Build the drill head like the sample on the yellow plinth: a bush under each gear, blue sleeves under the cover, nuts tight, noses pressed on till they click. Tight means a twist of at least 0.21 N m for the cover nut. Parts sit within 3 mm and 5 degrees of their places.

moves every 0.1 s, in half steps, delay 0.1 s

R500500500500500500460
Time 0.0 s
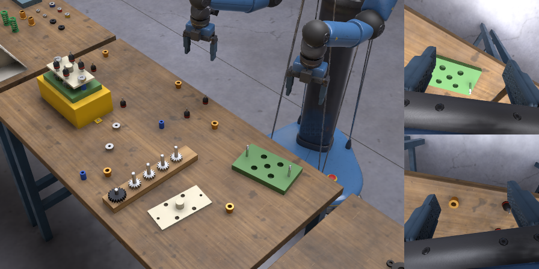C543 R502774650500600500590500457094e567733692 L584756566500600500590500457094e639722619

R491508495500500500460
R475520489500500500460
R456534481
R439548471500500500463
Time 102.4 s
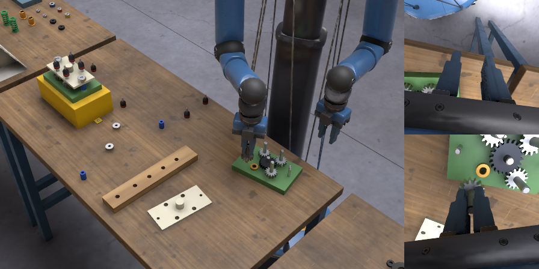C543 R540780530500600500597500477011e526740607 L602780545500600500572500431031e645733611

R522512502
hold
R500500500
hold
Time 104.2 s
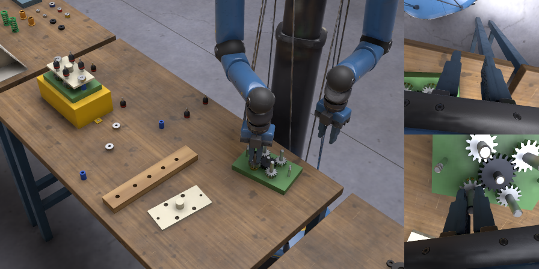C543 R545789531500600500598500478011e526740608 L602780545500600500572500431031e645733611

R500508500
hold
hold
R500502500500500500510
R500502500500500500508
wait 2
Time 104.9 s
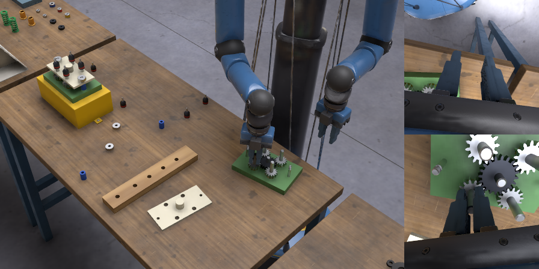C543 R545790531500600500598500478011e526740608 L602780545500600500572500431031e645733611

hold
hold
R500488502
R500470502
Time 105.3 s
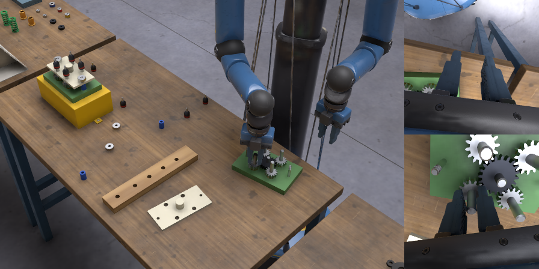C543 R545791531500600500598500478019e526740608 L602780545500600500572500431031e645733611

R496452500500500500511
R490440499
R476446497
R458466495
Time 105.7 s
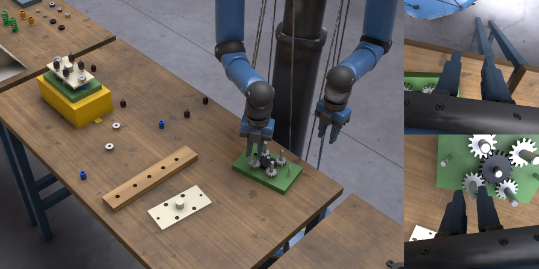C543 R544781531500600500598500478019e526740607 L602780545500600500572500431031e645733611

R442490496
R432514494
R440524495
R460522498500500500500
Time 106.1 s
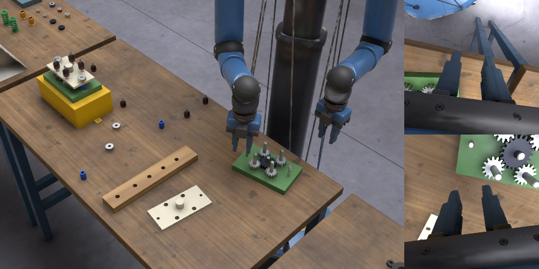C543 R532778530500600500598500478030e525740607 L602780545500600500572500431031e645733611

R480516500
hold
R498500500
hold
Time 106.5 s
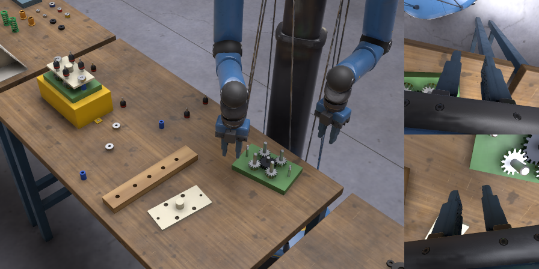C543 R526782530500600500598500478030e524740608 L602780545500600500572500431031e645733611

R500500500
R500504500 L500504500
R500518500e500518500 L500518500e500518498
R500534500e500536500 L500534500e500536498
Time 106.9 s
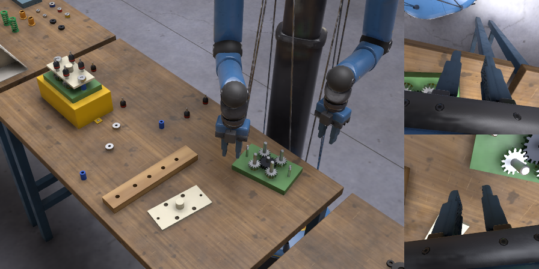C543 R526782530500600500598500478030e524740608 L602780545500600500572500431031e645733611

R502544500e500544500 L500544500e500544498
R502544500e500542500 L500544500e502542500
R500538500e500542500 L500538500e500542500
R500524500e500532498 L500524500e500532498
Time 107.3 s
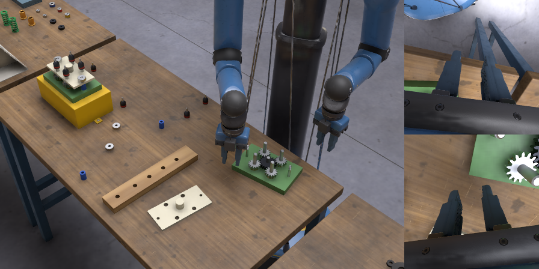C543 R526791530500600500598500478030e524748608 L602789545500600500572500431031e645742611

R500508500
hold
hold
hold
